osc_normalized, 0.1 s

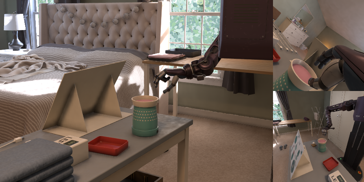R 386 -248 195, 55 21 -80, 75 29 59, 30, tips 13 18 105, 20 60 106, 5 61 105, -8 34 56, -18 33 50. Base. Camera -31 1165 516, 34 -91 -22, -94 -35 -1

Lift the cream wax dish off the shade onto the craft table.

[0.001, 0.002, -0.012, 0.013, -0.014, 0.005, 0.42, 0.000, 0.007, 0.000, 0.000, 0.000, 0.000, 0.000, -0.024, 0.000, 0.000, 0.000, 0.000, 0.000, 0.000, 0.000, 0.000, 0.000, 0.000]
